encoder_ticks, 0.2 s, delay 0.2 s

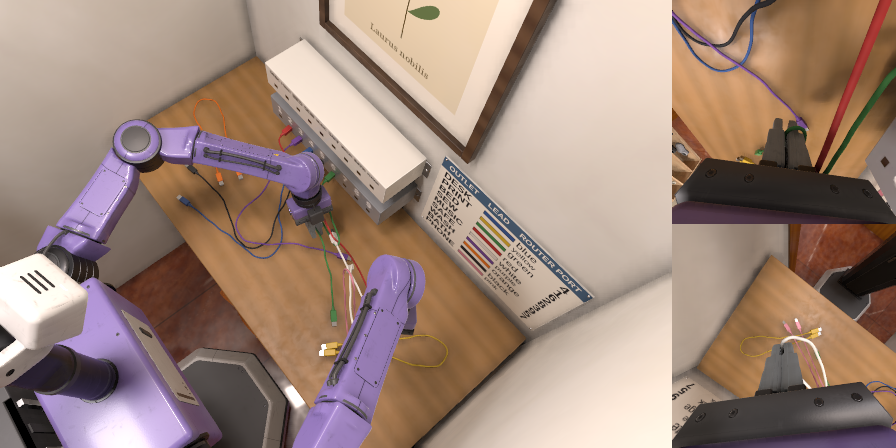R joints 155 19 27 93 0 -104 13, 476 -226 280, -17 -18 -97, -74 67 1, 4. L joints 102 31 71 82 -41 -84 -34, 558 94 101, -6 -26 -96, 98 -22 0, 7. Torso joints 721. Base. Camera 290 -303 1220, 26 31 -91, 78 -63 1
3808,2264,2350,3107,2044,865,2198,4,3206,2404,2857,2983,1586,1096,1662,7,721,0,0,2048

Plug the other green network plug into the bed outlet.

3820,2272,2332,3117,2042,861,2206,0,3206,2405,2855,2983,1584,1095,1665,5,721,0,0,2048
